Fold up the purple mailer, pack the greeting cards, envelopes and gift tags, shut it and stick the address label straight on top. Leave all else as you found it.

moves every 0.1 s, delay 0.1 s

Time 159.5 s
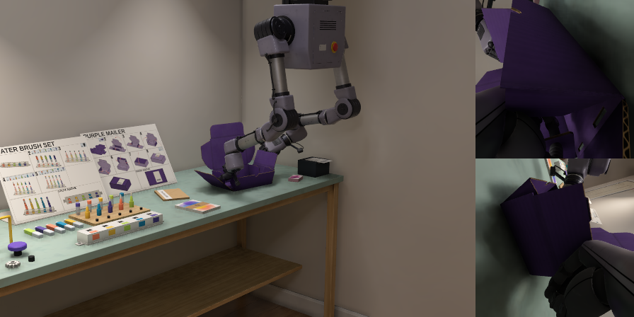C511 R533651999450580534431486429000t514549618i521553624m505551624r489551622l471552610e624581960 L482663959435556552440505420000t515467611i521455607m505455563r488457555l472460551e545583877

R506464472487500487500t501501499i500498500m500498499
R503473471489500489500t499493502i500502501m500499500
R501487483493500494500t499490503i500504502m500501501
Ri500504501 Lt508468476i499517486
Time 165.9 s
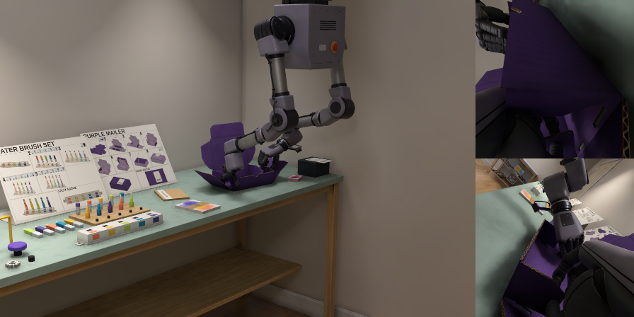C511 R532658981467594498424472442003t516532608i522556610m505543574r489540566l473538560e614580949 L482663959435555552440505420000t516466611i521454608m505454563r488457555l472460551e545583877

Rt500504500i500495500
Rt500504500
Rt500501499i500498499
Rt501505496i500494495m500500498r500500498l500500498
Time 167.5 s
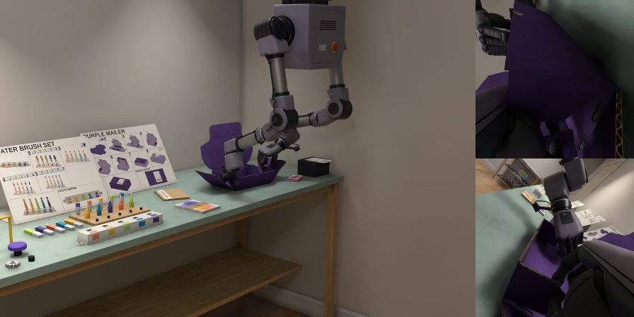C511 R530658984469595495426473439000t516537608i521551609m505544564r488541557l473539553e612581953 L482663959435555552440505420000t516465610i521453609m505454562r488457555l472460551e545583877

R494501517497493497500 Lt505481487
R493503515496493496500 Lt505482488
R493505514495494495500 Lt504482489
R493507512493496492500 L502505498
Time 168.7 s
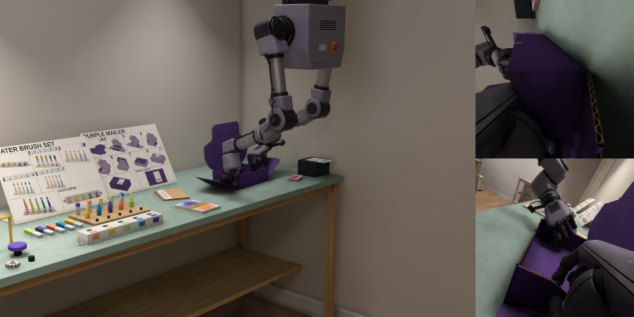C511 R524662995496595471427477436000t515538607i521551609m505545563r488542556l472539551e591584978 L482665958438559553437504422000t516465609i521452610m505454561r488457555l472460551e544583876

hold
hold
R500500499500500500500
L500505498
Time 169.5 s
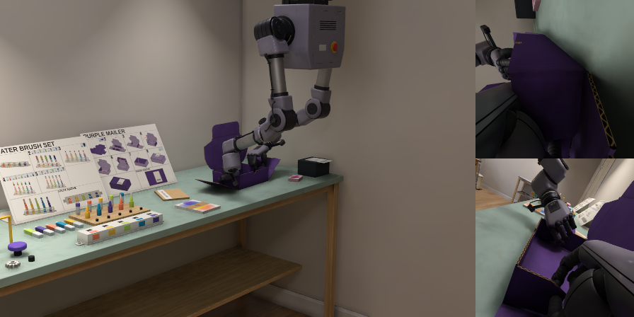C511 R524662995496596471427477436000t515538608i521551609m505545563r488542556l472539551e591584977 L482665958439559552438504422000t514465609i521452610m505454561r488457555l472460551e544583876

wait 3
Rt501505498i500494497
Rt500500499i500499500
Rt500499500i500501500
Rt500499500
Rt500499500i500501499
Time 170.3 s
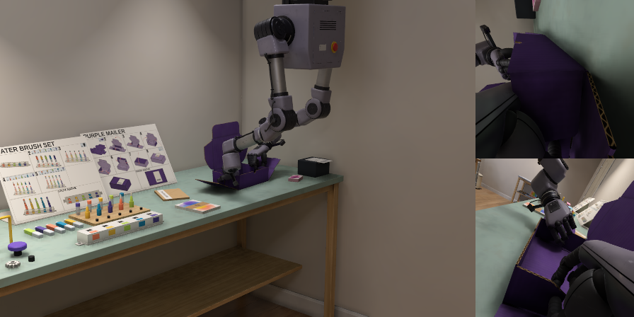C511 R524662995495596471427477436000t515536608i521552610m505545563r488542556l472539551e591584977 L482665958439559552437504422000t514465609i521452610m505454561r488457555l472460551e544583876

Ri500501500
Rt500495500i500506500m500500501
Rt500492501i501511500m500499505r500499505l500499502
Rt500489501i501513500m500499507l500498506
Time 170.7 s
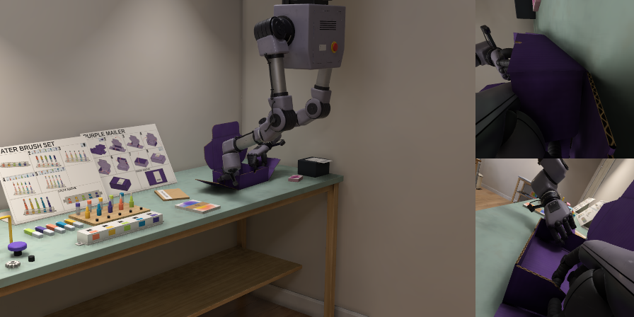C511 R524662995495596471427477436002t515533608i522556609m505544564r488542556l472539551e591584977 L482665958439559552437504422000t514465609i521452610m505454561r488457555l472460551e544583876

Rt500489501i501511500m500499507r500499505l500499506
Rm500500505r500500504l500499503
Rt500495500m500500504l500500503
R501499499499499499500r500500504l500500504
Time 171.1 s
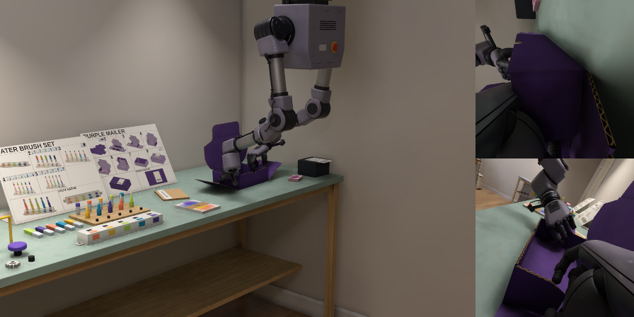C511 R524662995495596471427477436020t515522609i523569609m505543572r489541563l473537557e591584977 L482665958439559552437504422000t514465609i521452610m505454561r488457555l472460551e544583876

R502495498498499498500r500499504l500500502
R502485499
R501472499t500501500r500499500
R508468505503503500500t500496500i500505500r500500499
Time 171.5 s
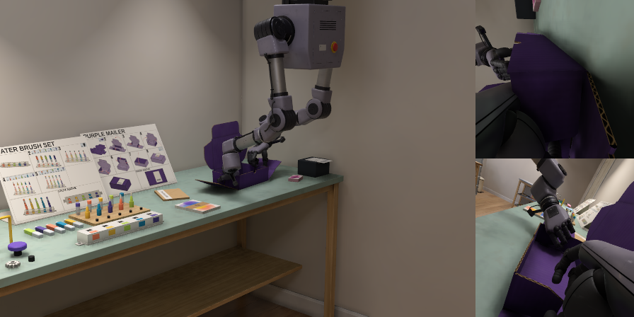C511 R525657995497595470427477435022t515520608i523569609m505543574r489540567l473537560e592584976 L482665958439559553437505422000t514465609i521452610m505454561r488457555l472460551e543583876

R522474516507508499500t500493503i501508500
R534479524510511499500t500490507i501511505
R536479526511513500500t500489512i501510510
R535480525511513500500t500490512i501511513
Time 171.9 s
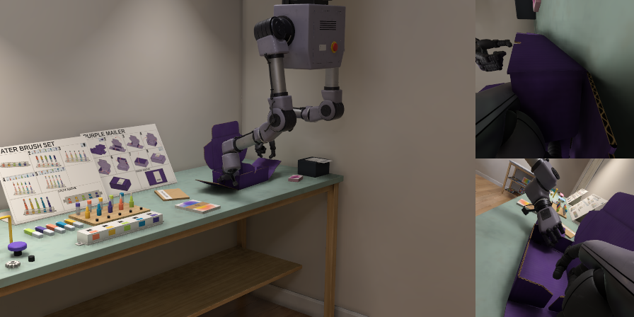C511 R535645999495598482419485443035t515512614i524579613m505543574r489540566l473537560e606584971 L482665958439559553437505422000t514465609i521452610m505454561r488457555l472460551e543583876

R534480525511513499500t500493508i500508510
R527484519509510500500
R512493508t500500501i500501502
R503499502t500500501
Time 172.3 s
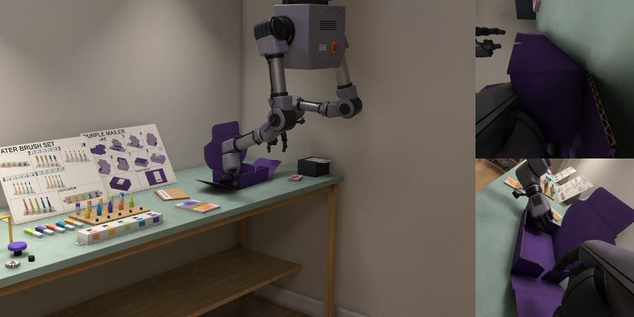C511 R547638999493600497411492455049t515503624i524590625m505543574r489540566l473537560e626581971 L482665958439559553437505422000t514465609i521452610m505454561r488457555l472460551e543583876

hold
Rt500499500
hold
hold
R501501500
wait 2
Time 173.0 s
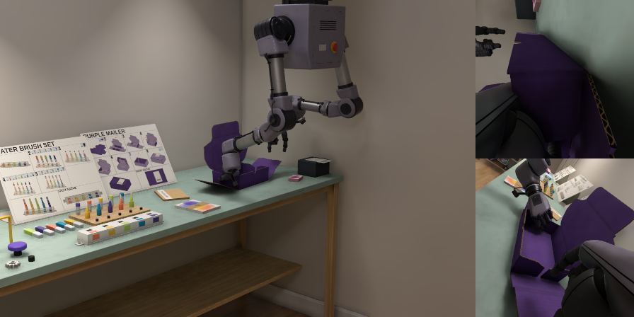C511 R547638999493600497411492455049t515503625i524590626m505543574r489540566l473537560e628581972 L482665958439560553437505422000t514465609i521452610m505454561r488457555l472460551e543583876

hold
Ri500501500m500500501
Rt500497500i500505501m500501512r500499505l500500501
Rt500491500i501509501m500515535r500501524l501498514
Rt500487499i501510500m500537546r499527550l499511539
Rt501489498i501510498m500557535r496554549l492543546
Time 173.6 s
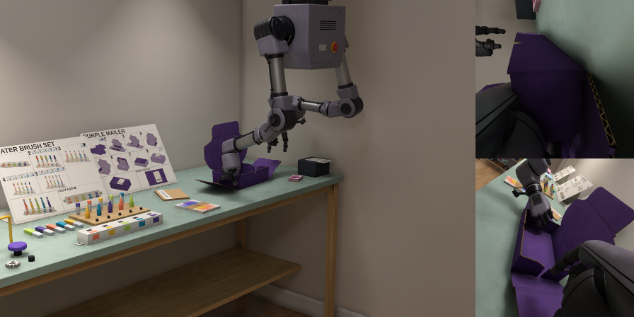C511 R547638999493600497411492455057t515499625i525596627m505545591r489538575l473536564e628581972 L482665958439560553437505422000t514465609i521452610m505454561r488457555l472460551e543583876

Rm500541515r495562527l487563526
Rm500524501r497534506l490548505
Rt500499500m500511500r498517498l495522496
Rm500508500r499507498l499506497
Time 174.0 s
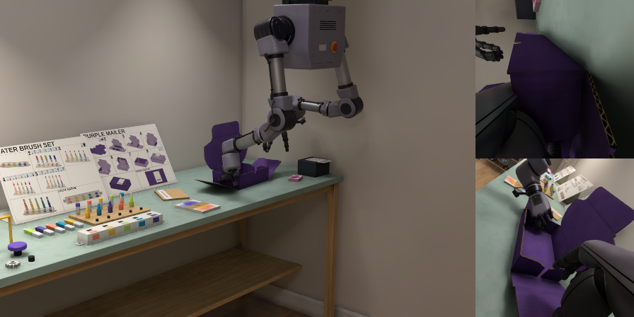C511 R547638999493600497411492455096t515488623i526605624m505599625r485599623l462593607e628581972 L482665958439560553437505422000t514465609i521452610m505454561r488457555l472460551e543583876

Rm500504500l499504498
hold
Rr500501500
R501500501500500499500t500503501i500497501m500497500r500498500l500501500 Lt504483491i499511490r500500501
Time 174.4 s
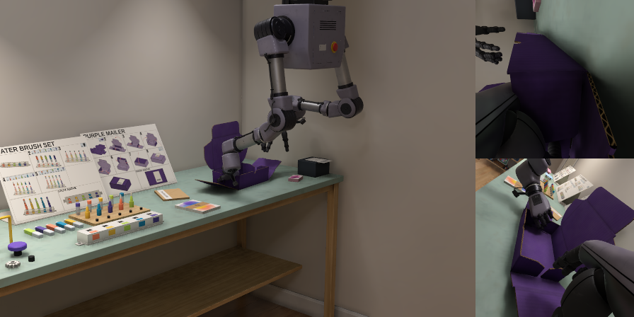C511 R547638999493600497411492455096t515488623i526606624m505606625r484606622l461600604e628581972 L482665958439560553437505422000t514465609i521452610m505454561r488457555l472460551e543583876

R505498507503500495500 Lt506475484i499518483m500501503
R509497515505500490500 Lt507471480i499521478
R511496518506500488500 Lm500501502
R512497519506500488500i500498500m500499500r500498500 Lt507470479i498522477
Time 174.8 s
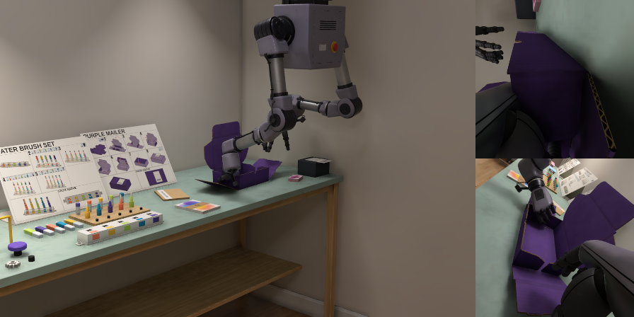C511 R549637999500600501411501455096t515490624i526603625m505604625r484604622l461601604e626581972 L482665958439559553437505422000t514465609i521452610m505454561r488457556l472460551e543583876

R515509522504500492500t500504500i499495500m500495500r500495500l500498501
R517523527t500505500i499495500r500495500l501497502 Lr500500499
R513535520t499506500i500495500m500495500r500495500l501495503
R505541508t499505500i500496500m500495500r500495500l501494503
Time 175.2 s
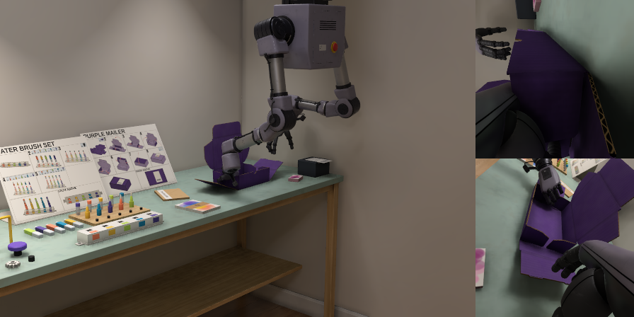C511 R556641999512599506412514456090t516494624i525598625m505600625r484599622l461599605e626581979 L482665958439559553437505422000t514464609i521452610m505454561r488457556l472460551e543583876

R494531493499498502500t500505500i500496500m500495500r500495500l501497501
R486514483498496504500t500504501i500498500m500499500r500496500l501497501
R481507478498495505500t501516501i499492501m500497500
R480507476498494505500t500502500i500499500m500499500r500498500l500498501 L501505499500501501500
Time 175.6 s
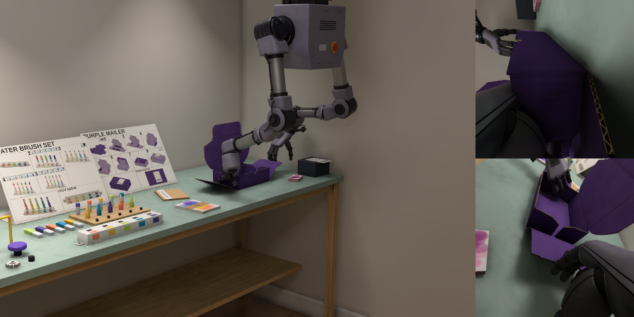C511 R555654999509599505412511453078t515500624i525592626m505593625r485594621l463592608e622582979 L482665958439559553437505423000t514464610i521452610m505454561r488457555l472460551e543583876

R477506473496492506500t500501500i500497500m500496500r500496500l501498501
R474504470494490508500t500499500i500500499r501493500l501497500
R476499474494489508500t501517499i499492500m500497499r501493500l501496500
R476493478493489509500t501530496i499489499m500497499r501493500l501495500
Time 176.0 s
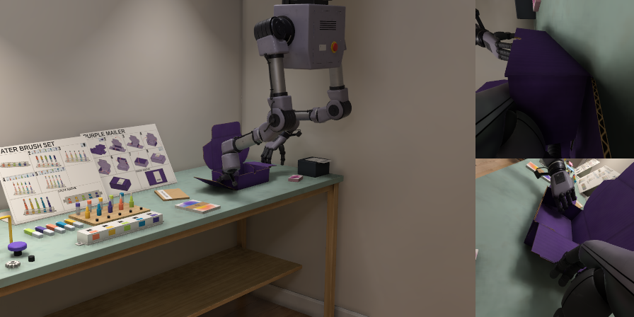C511 R545657999500600500418500443063t515505625i524585626m505581625r485589621l464587610e614584974 L481665958439559553437505422000t514465610i521452610m505454562r488457555l472460551e543583876

R479492480492488509500t502539490i499482498m500494499
R484493485493488508500t499494500i500501500m500499501r500499500l500499500
R486488487492489507500t499484503i500503500m500498501r501494500l501495500
R486481487492490507500t499482504i500503501m500498501r501492500l501494500
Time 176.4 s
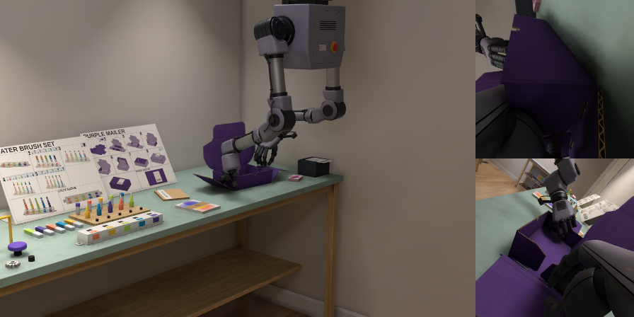C511 R535654999488599489430483430021t516537620i523571625m505576624r486582621l464582610e608584975 L482665958439559554437505423000t514464610i521452610m505454562r488457555l472460551e543583876

R487485485492493507500t500492501i500502500m500500501r500496500l501496500
R487495483492498506500m500501500
R488504483494500504500m500502500
R490511486
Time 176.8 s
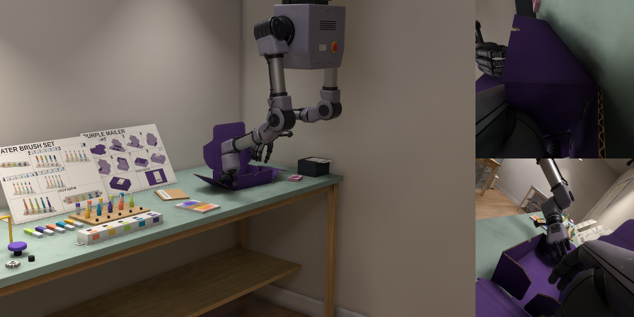C511 R529648998479595476440468427045t515517624i523577625m505576626r487577622l466577610e604585976 L482665958440559554437505423000t514464610i521452610m505454562r488457555l472460551e543583876

R492514488
R494513492t500501500i500499500m500499500r500499500
R494512495504500502500
R495512497508500504500
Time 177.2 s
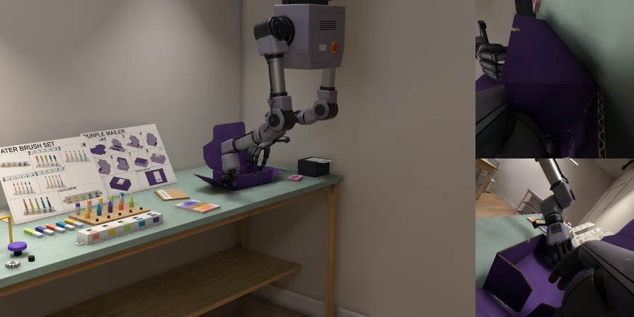C511 R524653993478594474440466428046t515517624i523577625m505577626r487577622l466577610e599585974 L482665958440559554437505423000t514464610i521452610m505454562r488457555l472460551e543583876

R496511498511500506500 L501503499
R496510500512501508500t500501500i500499500m500499500r500499500l500499500 L501502499500501502500
R495510503513501509500t500504500 L501501499501501502500
R495509504513501510500t500501500m500499500 L501501499501500502500
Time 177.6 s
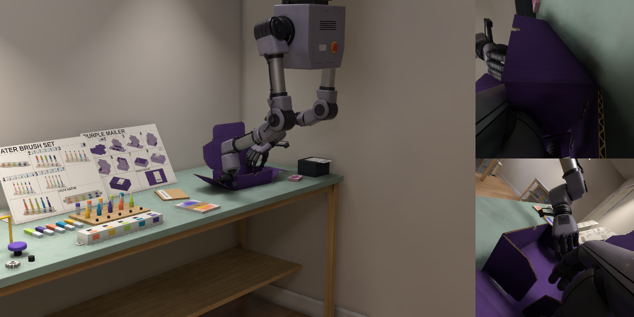C511 R522658993469594488443471423044t515518624i523576625m505576625r487576622l466577610e599584969 L482665958439558554436505423000t514464610i521452610m505455562r488457555l472460551e543583876

R496508505514502510500t500502500i500497500m500497500r500497500l501497500 L500500499
R497507505515502509500t500510498i500495499m500497499r501494500l501494500 L500499500501500502500
R497504504516502508500t501524494i499488498m500493498l501494500
R496501503516503508500t503537486i498480495m500489497r500495500l501495500 L500500500500500502500
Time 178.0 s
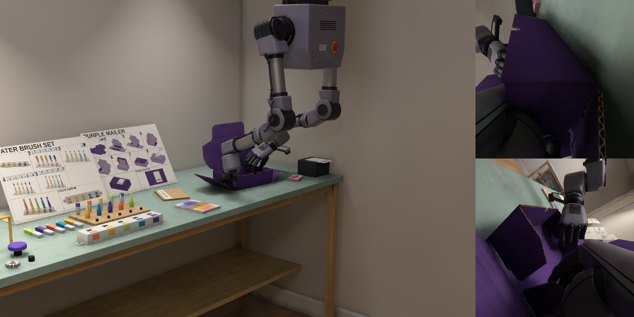C511 R519662996456590508444480419036t515522624i523573625m505573625r487573622l466574610e602584964 L482664958439557555436506423000t514464610i521452609m505455563r488457555l472460551e542583875

R497501503515503508500t505537482i498478493m500487496r500496500l501496500
R497503504513503508500t503523488i499485495m500489497r500496500l501497500
R496504504511503508500t502518491i499484494m500492498r501494500l501494500 L500501500
R496505503510503508500t502518490i498481493
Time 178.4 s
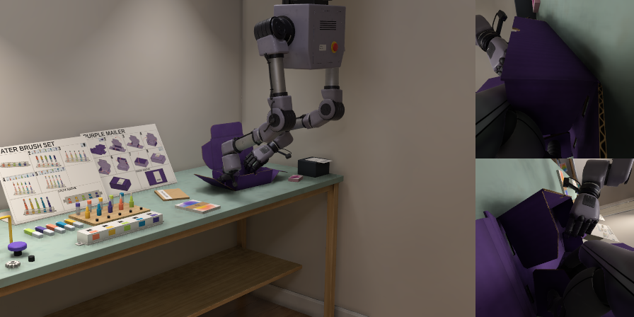C511 R517662998447580529443491419000t517549617i522562623m505560621r487567622l468568610e604583957 L482664958438556555436505423000t514464610i521452609m505455563r488457555l472460551e543583875

R495506504510503508500t502519490i498478492m500493499r500496500l501496500
R496506505510503508500t502520489m500492498r500496500l501496500
R498506504507502505500i498477490m500491497r500496500l501496500
R501506503503500501500t503521488i498475489m500489496r500496500l501496500
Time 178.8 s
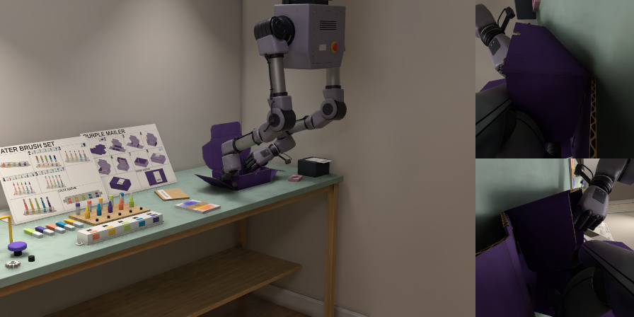C511 R515662999439567543439496421000t517550617i522561624m505559623r488561622l469562610e606583956 L482665958438557554437505423000t514464610i521452610m505455563r488457555l472460551e543583875

R502506503r500497500
R502507504
Rt504522487i498477491m500490496
Rr501493497
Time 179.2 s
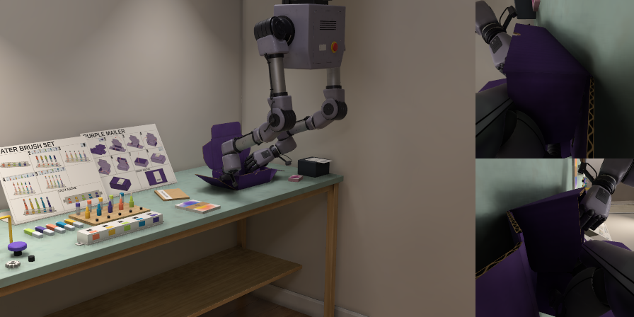C511 R515663999438565544439496420000t516551617i522562624m505559624r488558622l470558610e607583956 L482665958438557554437505422000t514464610i521452610m505455563r488457555l472460551e543583876

hold
Lt508470478i498523478
Rt504519488i498478490r500494498
R501508503501501500500t503513493i498482493m500492497r500495498
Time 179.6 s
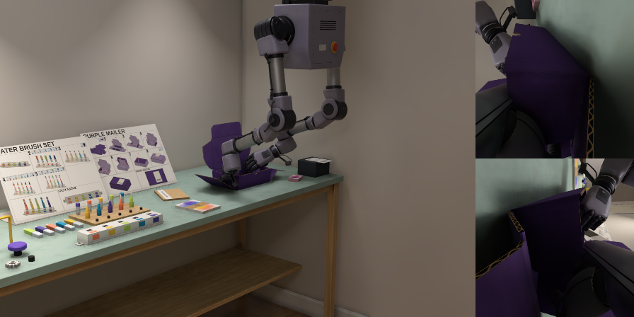C511 R515663999438565544440496420000t516551617i522562625m505560624r488557622l470558610e607583956 L482665957438557554437505422000t514464610i521452610m505455563r488457555l472460551e543583876

R501511502502501501500t502508497i499485495m500494498r500496499
R502513502503501502500t502505499i499486496m500495498
R503513501503502502500t502503499i499488496r500497499
R503511500502502502500t501503499i499490496m500496498
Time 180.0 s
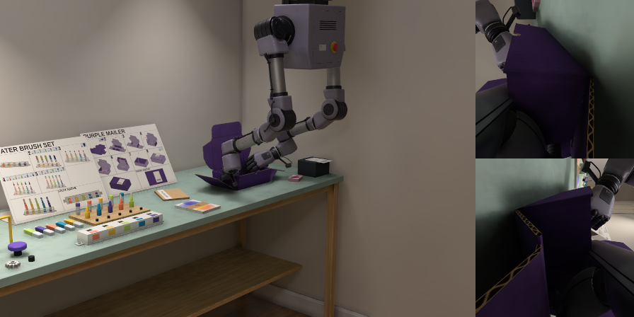C511 R515664999436562546439496421000t516549618i522561625m505559625r488557622l470558610e607583957 L482665957438557554437505423000t514464610i521452610m505455563r488457555l472460551e543583876

R503512498502501502500t501503499i499491497m500497499l500499499
Ri499493498
Rt501504499l500499500
R505508496503500504500t501504499l500501500
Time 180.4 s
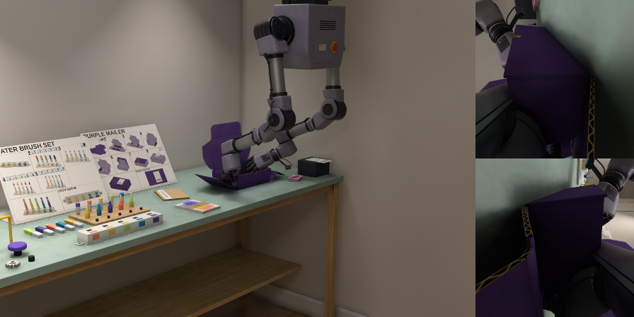C511 R515666999438562548437497422000t516546620i522559624m505558624r488557622l470558609e607583958 L481664958438557555437505423000t514464610i521452610m505455563r488457555l472460551e543583875

Rt501505498i499493498m500497499
Rt501506498l500499500
Rl500501500 Lt508471479i499522479
Rt502518492i499487495m500494498r500496499l500499500 L502500499t504485491i499512491
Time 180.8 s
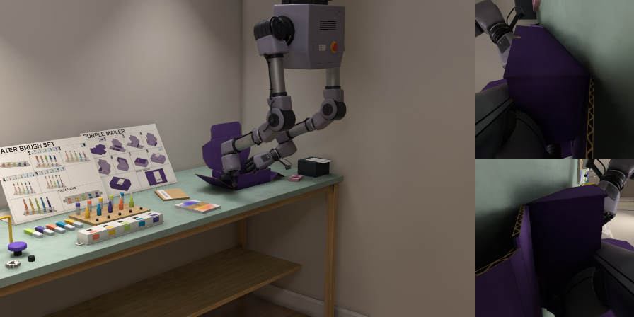C511 R515666999438562548437497422000t516545620i521558624m505558624r488556621l470558609e606583958 L481664958438557555436505423000t514464610i521452610m505455563r488457555l472460551e542583875

Rt505530482i498480491m500490496r500495498l500498500 L502499499t500501500i500501500
Rt505530481r500494498l500499500 Li500499500
Rt505531480i498478490m500489495l500498500 Lt500501500
L501497498i500499500
